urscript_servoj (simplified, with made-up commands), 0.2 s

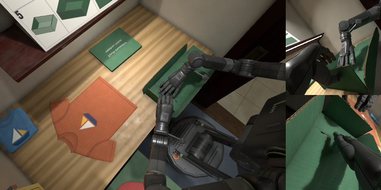R joints 31 20 -41 91 58 -73 -43, 429 -36 -11, 2 -1 -100, 16 99 0, 30, tips 55 104 74, 27 143 98, 4 154 101, -18 145 97, -40 123 85. L joints 91 52 -144 109 -103 -44 172, 397 111 88, 34 -63 -70, -33 61 -72, 39, tips 15 -21 124, 21 -75 126, 4 -76 125, -13 -76 122, -27 -77 110. Torso joints 323. Base. Camera 369 413 857, 19 -31 -93, -77 -64 6
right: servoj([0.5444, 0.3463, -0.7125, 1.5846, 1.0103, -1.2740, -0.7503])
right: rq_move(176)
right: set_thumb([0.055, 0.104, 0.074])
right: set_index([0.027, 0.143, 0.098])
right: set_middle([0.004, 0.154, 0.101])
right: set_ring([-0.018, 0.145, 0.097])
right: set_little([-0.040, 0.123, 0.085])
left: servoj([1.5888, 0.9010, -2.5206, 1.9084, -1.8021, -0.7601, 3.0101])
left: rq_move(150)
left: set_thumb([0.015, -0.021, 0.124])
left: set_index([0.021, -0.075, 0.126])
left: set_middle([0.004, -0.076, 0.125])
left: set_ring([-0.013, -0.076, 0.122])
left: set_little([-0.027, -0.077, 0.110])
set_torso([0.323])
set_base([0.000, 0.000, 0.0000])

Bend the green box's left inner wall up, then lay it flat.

right: servoj([0.5710, 0.3267, -0.7586, 1.5425, 0.9499, -1.3271, -0.7068])
right: rq_move(214)
right: set_index([0.027, 0.147, 0.091])
right: set_middle([0.003, 0.124, 0.124])
right: set_ring([-0.018, 0.145, 0.098])
right: set_little([-0.040, 0.122, 0.085])
left: servoj([1.5811, 0.8894, -2.5097, 1.9037, -1.7893, -0.7566, 3.0036])
left: rq_move(151)
left: set_thumb([0.015, -0.021, 0.125])
left: set_middle([0.003, -0.076, 0.125])
set_base([0.000, 0.000, -0.0001])
